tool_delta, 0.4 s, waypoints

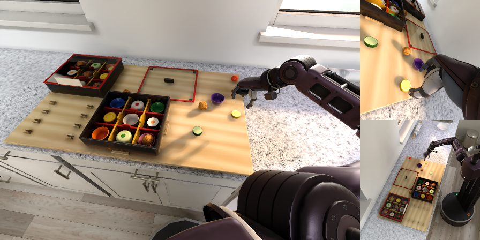R 221 415 414, 0 100 1, -67 0 74, 34, tips 13 8 104, 12 71 105, 5 37 62, -9 34 55, -18 33 49. Base. Camera 1420, 0 78 62, 100 0 0

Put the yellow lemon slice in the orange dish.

R497500508501500500499t500499500i500500500m500500500r500500500l500500500 B500500500
